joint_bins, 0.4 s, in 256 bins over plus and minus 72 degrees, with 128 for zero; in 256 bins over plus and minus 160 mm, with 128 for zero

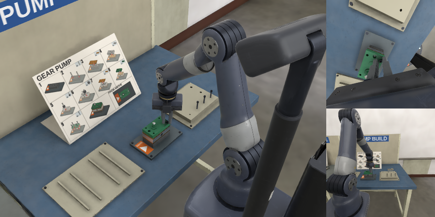R joints 9 30 102 0 48 -140, 440 -62 98, -1 0 -100, -76 -65 0, 14. Torso joints 535. Base. Camera -222 700 1081, 49 -55 -67, -74 -68 2

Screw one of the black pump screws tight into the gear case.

128 128 128 128 128 126 1 128 128 128 128
